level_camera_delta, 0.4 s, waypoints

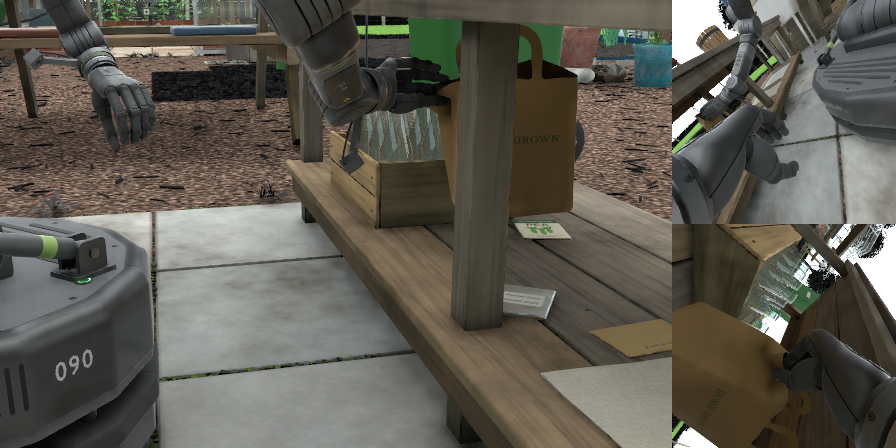R 165 143 1194, 97 4 26, -26 0 97, 0, tips 21 43 124, 16 54 126, 5 41 122, -12 47 122, -28 49 109. L -363 220 1256, 21 94 -26, -58 34 74, 44, tips 15 -17 124, 21 -76 125, 4 -76 125, -12 -77 122, -28 -78 109. Camera 550, 0 28 96, 100 1 0

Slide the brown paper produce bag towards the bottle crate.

R500500500t497520491i503482494m500500500r500501500l500501500 L500500500500500500501t500501500i500500500m500500500r500500500
